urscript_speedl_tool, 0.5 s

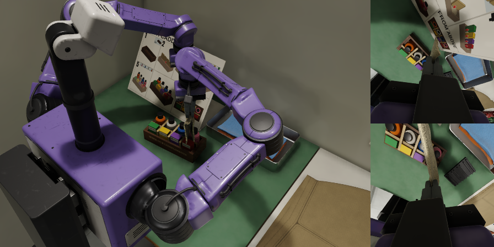R 13 829 891, 0 100 0, 99 0 12, 5. L -9 829 1072, 0 100 0, 99 0 13, 5. Base. Camera 1062, 0 70 71, 100 0 0

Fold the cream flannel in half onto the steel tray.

speedl(in_tool([0.001, -0.001, -0.001, -0.01, 0.00, 0.00]), a=5) # right
rq_move(243) # right
speedl(in_tool([0.002, -0.004, 0.000, 0.00, 0.00, 0.00]), a=5) # left
rq_move(243) # left
set_base([0.017, -0.001, -0.174])
